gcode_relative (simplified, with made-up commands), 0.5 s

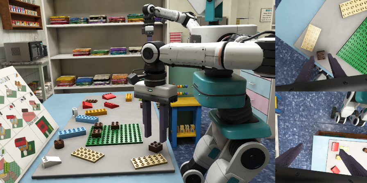R 341 -377 1080, 0 0 -100, 0 100 0, 128. L 342 390 902, 0 0 -100, 77 -64 0, 48. Base. Camera 368 1077 1222, 3 -97 -25, -100 -3 -3

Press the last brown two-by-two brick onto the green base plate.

T2 G91 G1 X-0.4 Y0.0 Z-21.7
